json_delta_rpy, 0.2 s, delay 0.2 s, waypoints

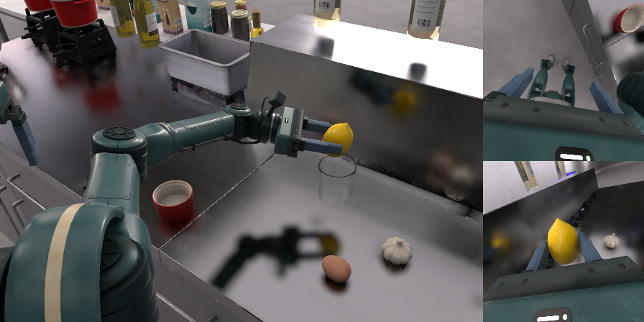R 509 -586 159, -26 -95 -17, -96 27 -1, 54. L 353 -3 303, 0 0 -100, 0 -100 0, 110. Camera -226 -360 689, 80 -3 -60, -9 -99 -7

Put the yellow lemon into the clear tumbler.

{"right": {"position": {"x": -0.1, "y": -0.1, "z": -10.0}, "rotation": {"roll": 0.0, "pitch": 0.1, "yaw": 0.0}, "grip": 0.45}, "left": {"position": {"x": -0.1, "y": 0.1, "z": 0.0}}}
